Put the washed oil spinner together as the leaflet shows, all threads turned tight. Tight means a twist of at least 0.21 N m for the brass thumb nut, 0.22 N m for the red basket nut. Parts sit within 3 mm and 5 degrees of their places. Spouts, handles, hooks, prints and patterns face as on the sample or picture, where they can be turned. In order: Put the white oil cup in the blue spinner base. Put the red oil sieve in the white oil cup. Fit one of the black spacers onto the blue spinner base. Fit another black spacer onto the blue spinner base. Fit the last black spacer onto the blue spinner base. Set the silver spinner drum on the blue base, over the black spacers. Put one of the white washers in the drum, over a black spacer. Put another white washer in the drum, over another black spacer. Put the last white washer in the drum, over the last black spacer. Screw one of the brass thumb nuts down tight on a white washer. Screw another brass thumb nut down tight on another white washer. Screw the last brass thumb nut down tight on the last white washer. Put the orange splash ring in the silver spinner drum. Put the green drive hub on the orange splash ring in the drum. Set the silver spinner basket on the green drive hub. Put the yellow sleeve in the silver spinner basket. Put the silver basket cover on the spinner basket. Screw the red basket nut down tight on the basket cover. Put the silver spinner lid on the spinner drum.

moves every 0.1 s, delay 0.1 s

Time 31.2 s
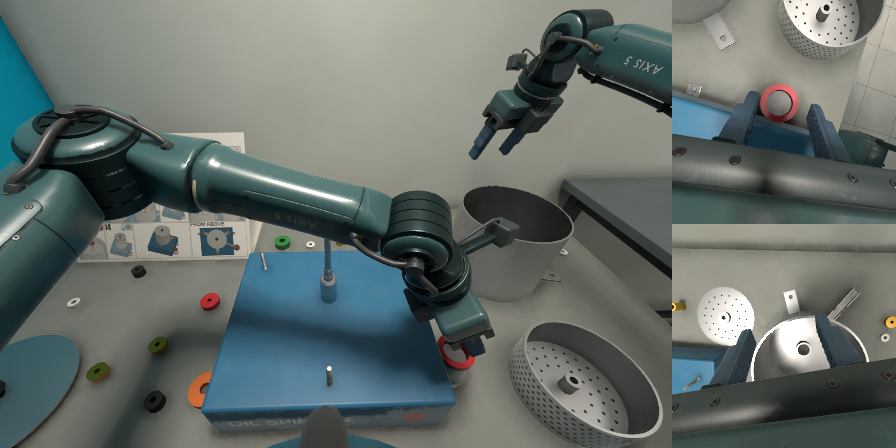C538 R579558385490594533596499530065e603521296 L545586302548588505512500401048e444527307 E498538

L451489494500511501500
L446498494500511501500
L445502494500510502500e447504488
L444503494500510502500
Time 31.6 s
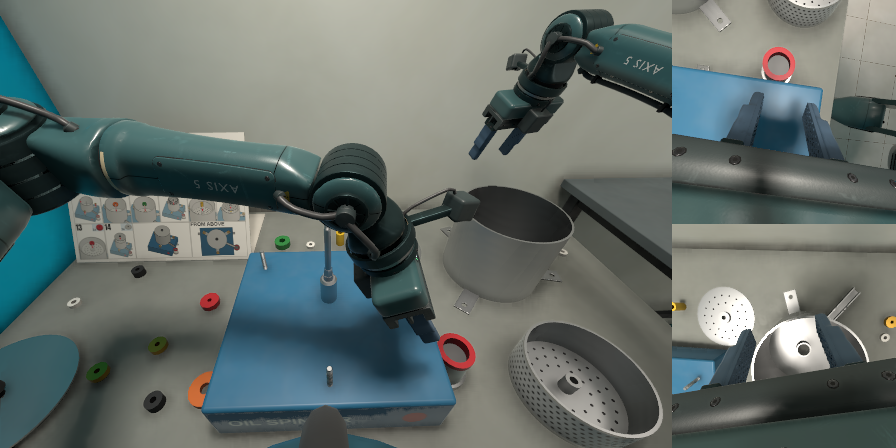C538 R579558385490594533596499530065e603521296 L526579300547588498495500400044e426526305 E498538

L445503494500510502500
L445503494500510502500
L445504494500510502500
L444504494500510502500
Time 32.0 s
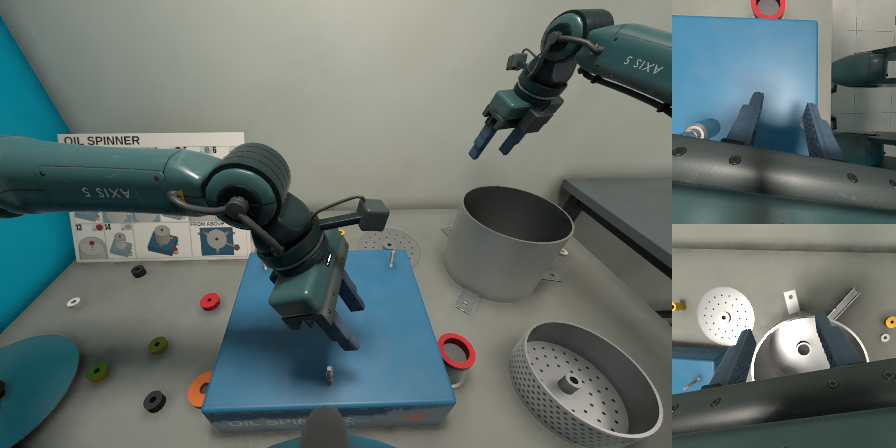C538 R579558385490594533596499530065e603521296 L503580297544589491481500402044e404529297 E498538

L444503494500510502500e455508464
L444503494500510502500e459507461
L444503494500510502500e462508458
L443504494500510502500e468509457
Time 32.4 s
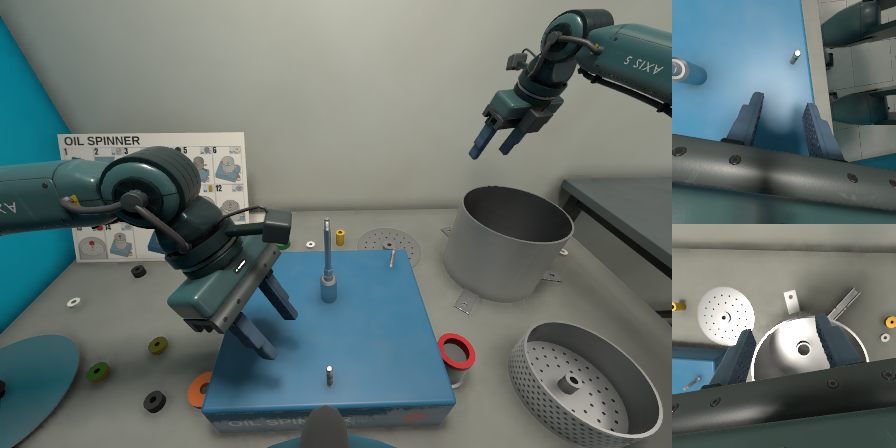C538 R579558385490594533596499530065e603521296 L477581294540590485465500406044e382534277 E498538

L444504494500510502500e470509455
L444503494500510502500e476508456
L446506495500510502500e481508459
L447511495500511502500e485506461
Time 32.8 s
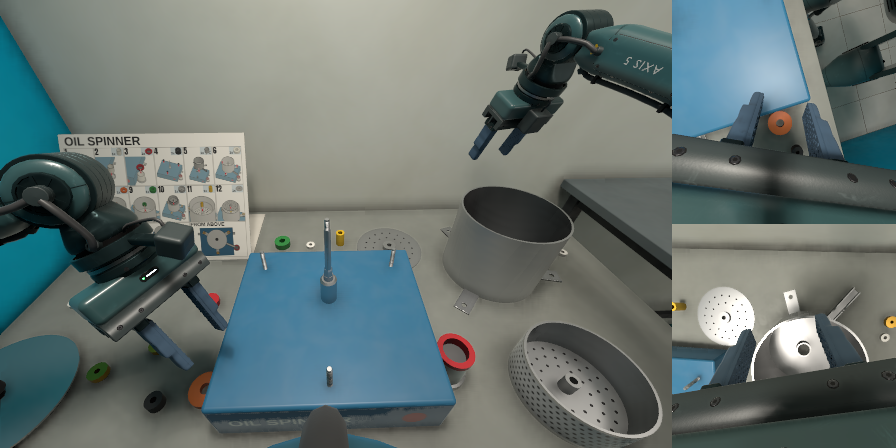C538 R579558385490594533596499530065e603521296 L457582291537591480453500412044e373537263 E498538

L452518496500511502500
L459526496501511502500
L468534497501511502500
L478539498501511502500
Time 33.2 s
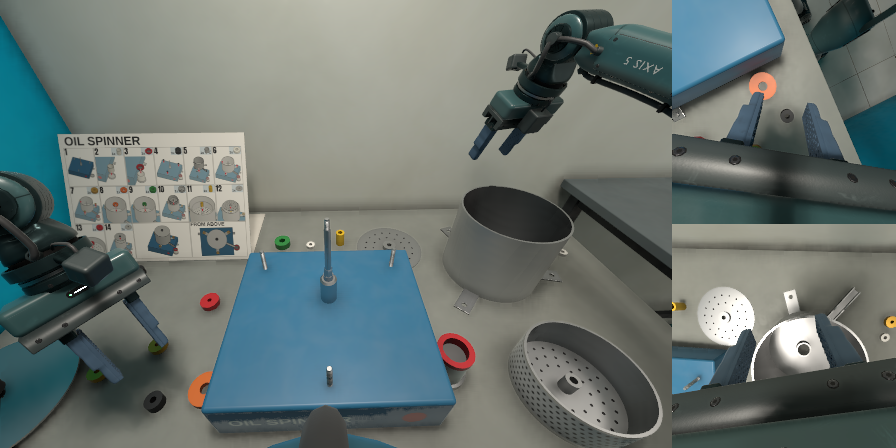C538 R579558385490594533596499530065e603521296 L437588289532591475440500420044e368539248 E498538

L487540499501510502500
L493540499501508502500
L497534500501506501500
L499524500500504501500
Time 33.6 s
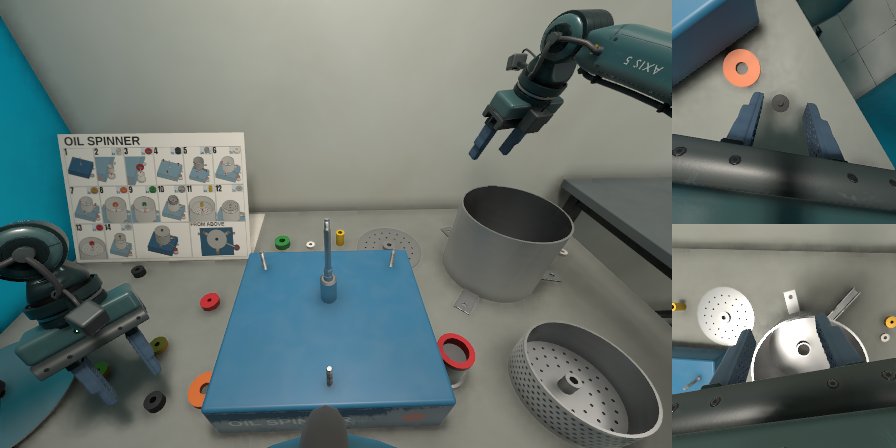C538 R579558385490594533596499530065e603521296 L431604288527592472429499430044e368543247 E498538

L500513500500502501500
L500505500
hold
hold
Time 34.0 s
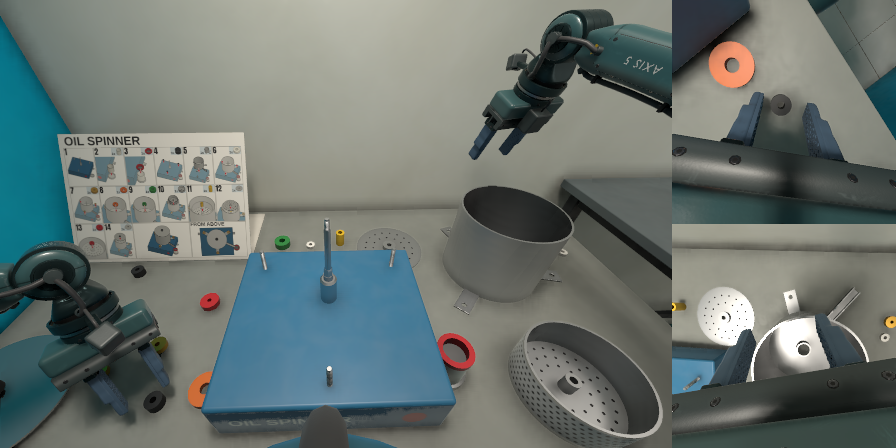C538 R579558385490594533596499530065e603521296 L431611288525592471426499433044e368544249 E498538

L500504501
L500510501
L500515500
L499517500501501500500
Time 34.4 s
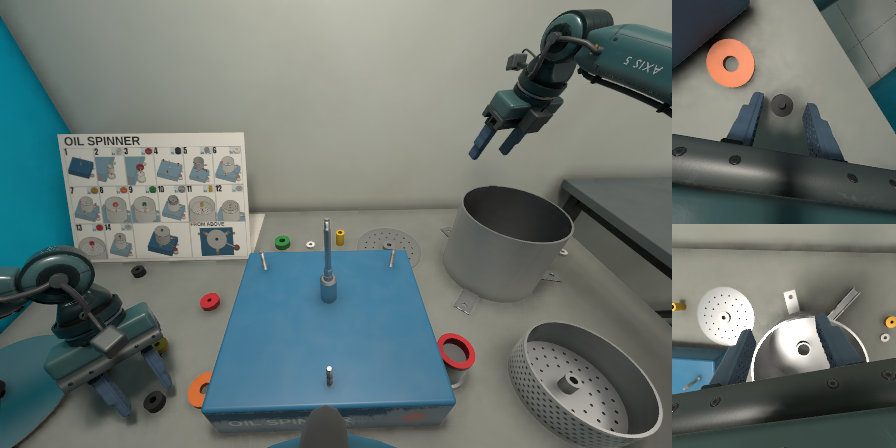C538 R579558385490594533596499530065e603521296 L431615288525592471426499433044e369545250 E498538

L500516500
L500512500
L500506500
hold
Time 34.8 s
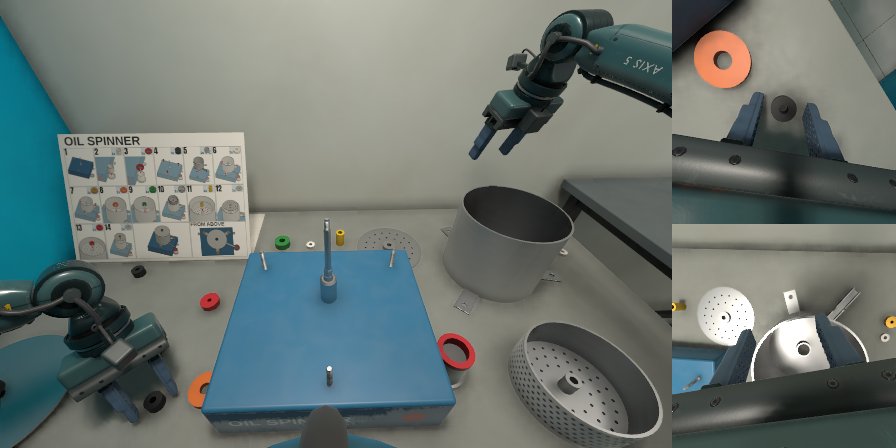C538 R579558385490594533596499530065e603521296 L431620288525593471426499433044e369546250 E498538

hold
L500500500500500500475
hold
hold
hold
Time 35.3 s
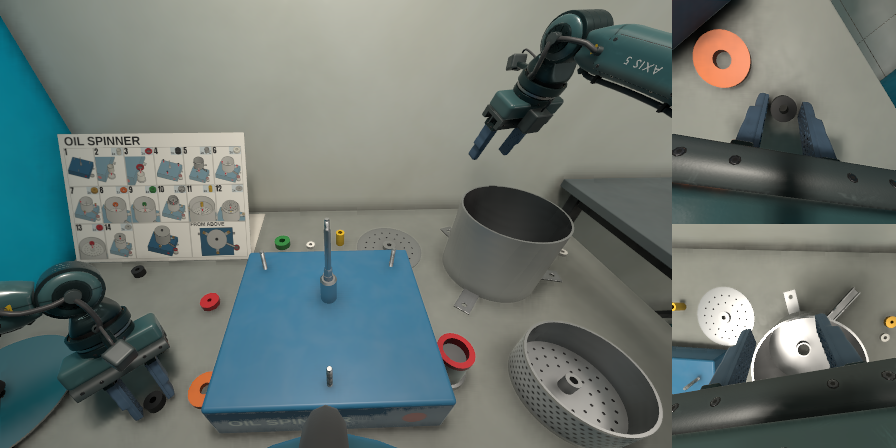C538 R579558385490594533596499530065e603521296 L431620288525593472426499433029e369547251 E498538

hold
hold
L500500500500500500492
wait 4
L500494500
L500486500
L500474500
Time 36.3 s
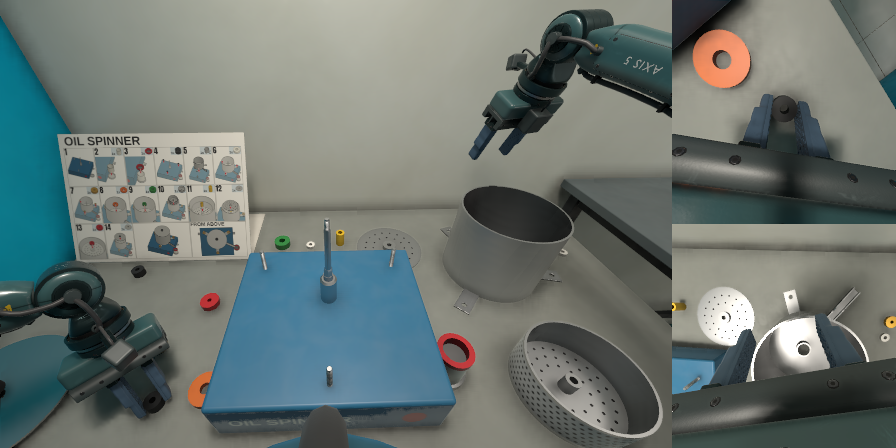C538 R579558385490594533596499530065e603521296 L431619288525593471426499433025e369546250 E498538

L501464500
L504455500
Re500500500 L509452500e500488502
L522458501
